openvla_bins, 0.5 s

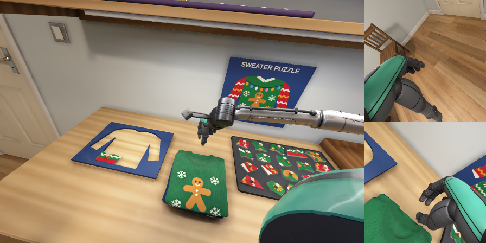R 82 70 605, -9 81 58, -3 -58 81, 22, tips 15 29 125, 24 65 126, 7 65 125, -10 40 66, -22 39 59. L -588 338 3, -8 82 56, 85 35 -40, 96, tips 15 12 123, 21 -106 124, 4 -106 125, -13 -107 122, -28 -104 102. Base. Head -34 27. Camera 496, 8 -83 -55

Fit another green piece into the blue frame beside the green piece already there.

235 128 144 125 130 129 58 128 128 128 128 128 128 128 128 128 128 128 128 128 128 128 128 128 128 128 128 128 255 128 128 128 128 128 128 128 128 128 128 128 128 128 128 128 128 128 128 128 128
